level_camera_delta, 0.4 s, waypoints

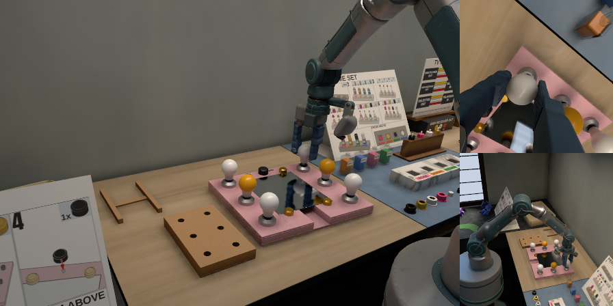R 259 430 1015, -1 100 0, 76 0 -65, 41. Base. Camera 514, 1 39 92, 100 -4 0

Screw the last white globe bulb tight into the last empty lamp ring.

R482501493500609500490 B500500500
